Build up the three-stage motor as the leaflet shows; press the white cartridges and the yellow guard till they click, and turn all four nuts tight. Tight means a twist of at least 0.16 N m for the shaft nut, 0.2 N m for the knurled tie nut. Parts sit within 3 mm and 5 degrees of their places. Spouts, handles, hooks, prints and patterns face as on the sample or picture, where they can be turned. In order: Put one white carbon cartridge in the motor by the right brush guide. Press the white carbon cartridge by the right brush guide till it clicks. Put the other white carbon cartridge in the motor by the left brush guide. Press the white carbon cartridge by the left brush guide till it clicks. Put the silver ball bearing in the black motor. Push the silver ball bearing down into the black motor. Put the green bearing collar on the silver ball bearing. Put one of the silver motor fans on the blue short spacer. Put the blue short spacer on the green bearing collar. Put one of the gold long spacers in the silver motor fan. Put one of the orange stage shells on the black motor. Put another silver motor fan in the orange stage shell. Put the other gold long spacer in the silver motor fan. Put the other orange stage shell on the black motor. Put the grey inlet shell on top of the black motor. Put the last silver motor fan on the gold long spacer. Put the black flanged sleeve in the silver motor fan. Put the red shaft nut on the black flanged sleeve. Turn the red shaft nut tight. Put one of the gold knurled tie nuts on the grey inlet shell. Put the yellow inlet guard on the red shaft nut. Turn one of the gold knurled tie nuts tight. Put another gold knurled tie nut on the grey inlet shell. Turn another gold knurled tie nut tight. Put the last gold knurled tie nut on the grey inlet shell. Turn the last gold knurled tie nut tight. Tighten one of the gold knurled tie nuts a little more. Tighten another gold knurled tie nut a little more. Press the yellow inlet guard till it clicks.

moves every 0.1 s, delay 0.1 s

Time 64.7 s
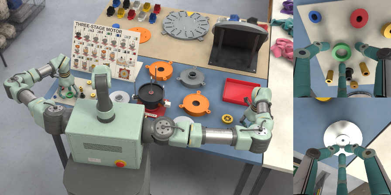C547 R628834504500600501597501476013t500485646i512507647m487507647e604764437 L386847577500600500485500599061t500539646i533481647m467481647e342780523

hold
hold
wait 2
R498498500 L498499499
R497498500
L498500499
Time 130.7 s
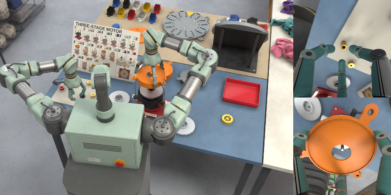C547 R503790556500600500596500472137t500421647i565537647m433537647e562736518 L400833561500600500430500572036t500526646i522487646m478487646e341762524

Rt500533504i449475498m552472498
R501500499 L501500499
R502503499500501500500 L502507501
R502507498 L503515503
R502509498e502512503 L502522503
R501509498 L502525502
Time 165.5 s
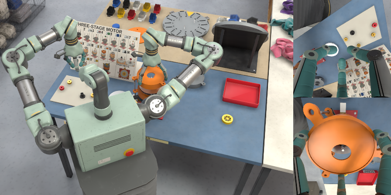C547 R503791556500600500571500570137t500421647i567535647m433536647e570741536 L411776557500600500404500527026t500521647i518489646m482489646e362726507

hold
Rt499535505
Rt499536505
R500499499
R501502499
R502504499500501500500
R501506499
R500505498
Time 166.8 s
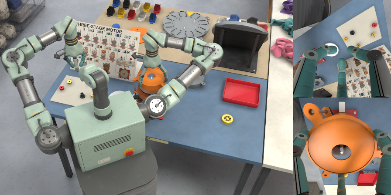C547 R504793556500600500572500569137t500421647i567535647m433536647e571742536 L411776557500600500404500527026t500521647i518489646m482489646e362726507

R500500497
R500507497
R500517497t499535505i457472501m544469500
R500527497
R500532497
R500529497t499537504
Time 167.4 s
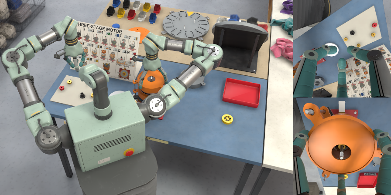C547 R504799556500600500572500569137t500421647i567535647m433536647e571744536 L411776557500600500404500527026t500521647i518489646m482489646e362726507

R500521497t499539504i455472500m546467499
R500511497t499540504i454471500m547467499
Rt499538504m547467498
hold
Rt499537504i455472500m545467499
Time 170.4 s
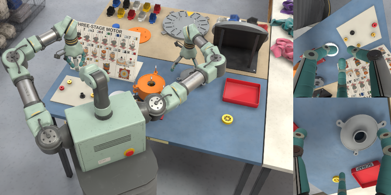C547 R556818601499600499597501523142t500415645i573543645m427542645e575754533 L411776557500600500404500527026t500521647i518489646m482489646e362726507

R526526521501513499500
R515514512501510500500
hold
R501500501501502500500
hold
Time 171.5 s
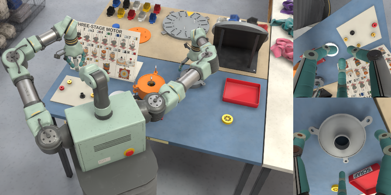C547 R566830610500600500600500507138t500424647i567539646m433539646e569757540 L411776557500600500404500527026t500521647i518489646m482489646e362726506

Rt500506500i489494500m511494500
Rt500505500i489494500m511494500
Rt500505500i489494500m511494500
Rt500506500i489493500m511494500
Rt500507500i489493500m511494500
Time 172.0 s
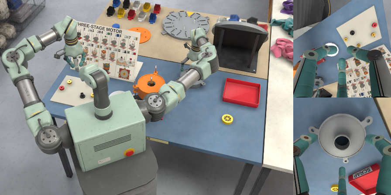C547 R566830610500600500600500508107t500435647i552530646m448530646e569757540 L411776557500600500404500527026t500521647i518489646m482489646e362726506

Rt500508500i489494500m511494500
Rt500509500i490495500m510494500
Rt500509500i495498500m504497500
Rt500509500i496498500m504498500
Rt500509500m502499500
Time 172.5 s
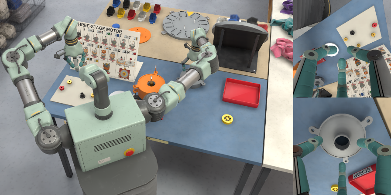C547 R566830610500600500600500508077t500447647i537522646m463522646e569757540 L411776557500600500404500527026t500521647i518489646m482489646e362726506

Rt500503499i494496499m506497499
Rt500517497i477486493m523486493
Rt500502500i499499500m501499500
Rt500516497i488493496m513492496
Rt500496501i512507503m488507503
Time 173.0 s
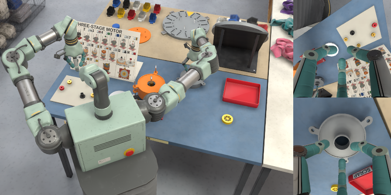C547 R566830610500600500600500508048t500462646i525515644m474515644e569757540 L411776557500600500404500527026t500521647i518489646m482489646e361726507

hold
R499502498
R499510498
R499518499500501500500
R498524499
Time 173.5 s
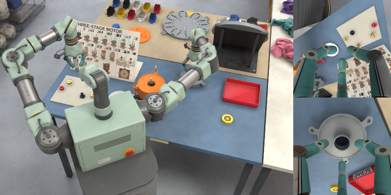C547 R566832610500600500600500508065t500459646i535520646m465520646e569758541 L411776557500600500404500527026t500521647i518489646m482489646e361726507

R498524499
R499520499
R499513499
hold
hold
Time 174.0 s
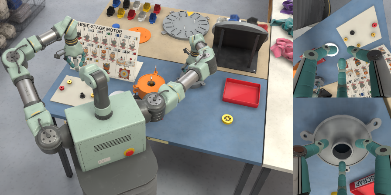C547 R566840610500600500600500507065t500459646i535520646m465520646e568761542 L411776557500600500404500527026t500521647i518489646m482489646e362726506

hold
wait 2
Rt500504500i497498500m503498500
R499498498500499500500t500511500i490494500m510494500
Rt500511500
Rt500503499i496498499m505498499
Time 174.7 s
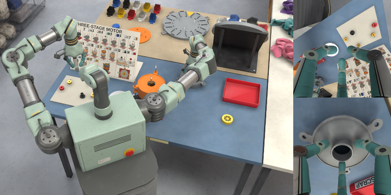C547 R566841610500600500600500507053t500466646i530517646m470517646e567761542 L411776557500600500404500527026t500521647i518489646m482489646e361726507

Rt500515495i480489492m520489492
Rt500530486i464479477m536479477
Rt500539478i455474464m545474464
R499496498i457475465
R499488498i458476466m543474465
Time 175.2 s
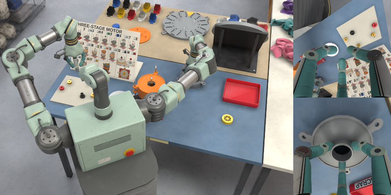C547 R566841610500600500600500508043t500470645i525514645m474515645e567762542 L411776557500600500404500527026t500521647i518489646m482489646e361726507

R499476498501501500500t500536479i458476467m542474466
R495459497t500535480
R490445496
R485435495
R482431494
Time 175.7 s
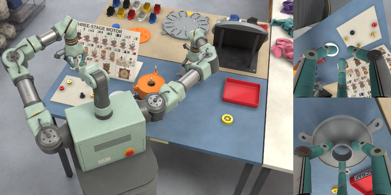C547 R564826610500600501600500507043t500471645i525515645m474516645e570756539 L411776557500600500404500527026t500521647i518489646m482489646e361726506

R480430494
R480431494
R480431494
R480431494e487466506
R480431494
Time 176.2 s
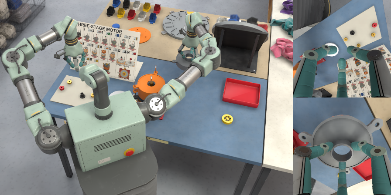C547 R557801608500600501600500507043t500471645i525515645m474516645e570747538 L411776557500600500404500527026t500521647i518489646m482489646e361726506

R480431494
R480432494
R480435494
R484445495
R488459495
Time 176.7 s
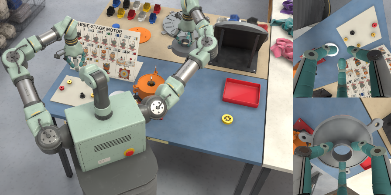C547 R549775607500600501600500507043t500471645i525515645m474516645e565733538 L411776557500600500404500527026t500521647i518489646m482489646e362726506

R493475496
hold
hold
hold
hold
hold
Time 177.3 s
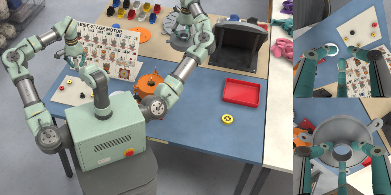C547 R547767606500600500600500507043t500471645i525515645m474516645e561727539 L411776557500600500404500527026t500521647i518489646m482489646e362726507

hold
Rm542473466
R499498498
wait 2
B500499495
B499497482
B499493463
R502498497500500500500 B498490447
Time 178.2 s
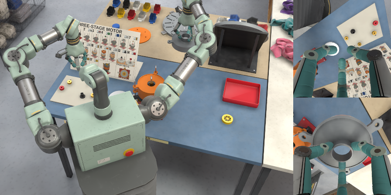C547 R551767603500600500600500504043t500471645i525515645m474515645e563727537 L414776558500600500405500530026t500521647i518489646m482489646e363726508

R503499497 B498488437
B497488437
R499498498 B498489445
B499492461
B500496480
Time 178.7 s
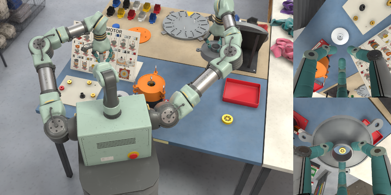C547 R588767582499600500599501484043t500471645i525515645m474515645e585727515 L445776566500600500413500549026t500521647i518489646m482489646e383726527

B501498486
B503495476
B505491456
B506487441
B507485435
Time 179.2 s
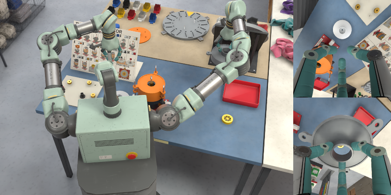C547 R601766571501600500597499474043t500471645i525515645m474515645e593727505 L457776569501600500418501557026t500521647i518489646m482489646e393726535

B507485439
B505488451
B503493469
hold
hold
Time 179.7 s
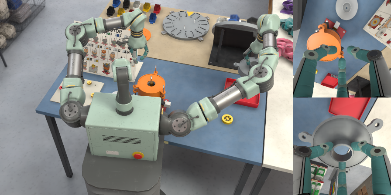C547 R628767549499600500591501458043t500471645i525515645m474515645e608727483 L486776571499600500429500570026t500521647i518489646m482489646e417726550

hold
hold
hold
hold
Rm542472465
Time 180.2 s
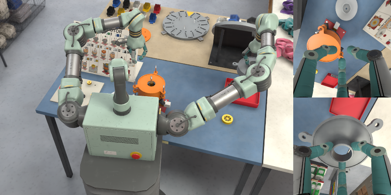C547 R628767549500600500591500458043t500471645i525515645m474515645e607727484 L485776571500600500429500570026t500521647i518489646m482489646e418726551

hold
hold
hold
hold
hold
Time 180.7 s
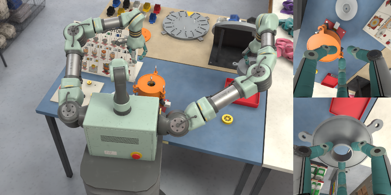C547 R627767549500600500591500458043t500471645i524515645m473515645e607727483 L484776571500600500429500570026t500521647i518489646m482489646e417726551

hold
L494507498t500507500i506497500m494497500
L489518498t500516500i514492500m487492500
L481534498t500519500i517491500m484491500
L476546499
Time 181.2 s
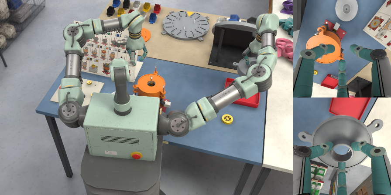C547 R627767549500600500591500458043t500471645i524515645m473515645e607727483 L482781571500600500429500570051t500534647i529484646m472484646e414729552

L472556498i507496500m493496500
L471560498
L471561497
L470561497
L470561497
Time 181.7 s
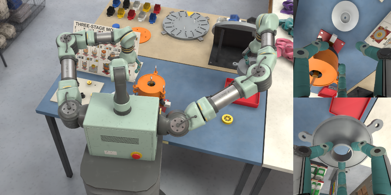C547 R627767549500600500591500458043t500471645i524515645m473515645e607727483 L471805571500600500429500570066t500541647i535480646m465480646e402744555

L470561497
L470560497
L472557497
L476547498
Ri460474467m543473465 L482535498
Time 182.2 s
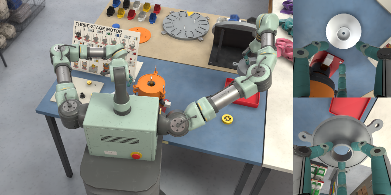C547 R627767549500600500591500458043t500471645i524515645m473515645e608727483 L461827570500600500429500570066t500541647i535480646m465480646e394757554

L489520499
hold
hold
hold
hold
L499508499
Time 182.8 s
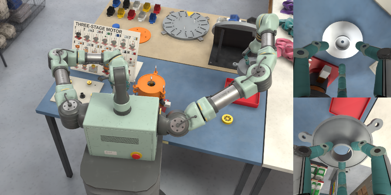C547 R627767549500600500591500458043t500470645i525514645m474515645e608727483 L457834570500600500429500570066t500541647i535480646m465480646e390763553

L499517499
L499528500
L499531500
L498527500
L498520499
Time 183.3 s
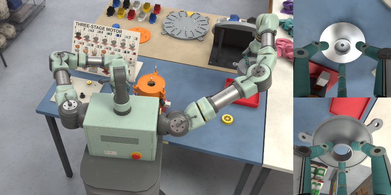C547 R627767549500600500591500458043t500470645i525514645m474515645e608727483 L457841570500600500429500570066t500541647i535480646m465480646e391768553

L499511499
hold
hold
hold
Lm499499501
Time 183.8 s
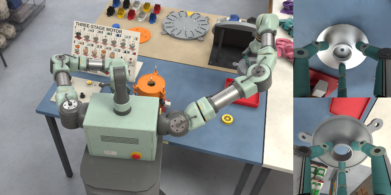C547 R627767549500600500591500458043t500470645i525514645m474515645e608727483 L457847570500600500429500570065t500541647i535480646m465480646e391772553

Li500499501
Lt500491500i493503501m507504501
L499500499500499500500t500488500i490505500m510505500
Lt500497500i498501500m502501500
Lt500484494i478513491m522513491
Lt500470485i462522477m537522477
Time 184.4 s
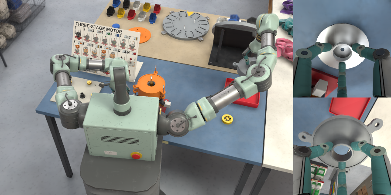C547 R627767549500600500591500458043t500470645i525514645m474515645e608727484 L458847570500600500428500570051t500533647i530483646m471483646e391772553

Lt500461477i455526464m545526464
Lt500463479i457525467m542524467
Ri459476468 Lt500465481i459524469m540523469
L499493499t500466482i460524471m539523471
L499483499t500467483i461524472m538523472
L499466499501501500500m538522473
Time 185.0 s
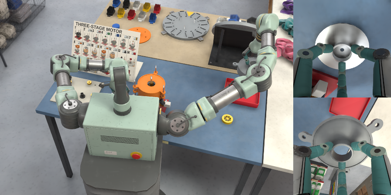C547 R627767549500600500591500458043t500471645i525515645m474515645e608727483 L457847570500600500428500570042t500529645i526485645m476486645e391772553

L501448499t500468483i462523473
L502435498t500468484m537522474
L503428498500501500500
L503426497
L504425497
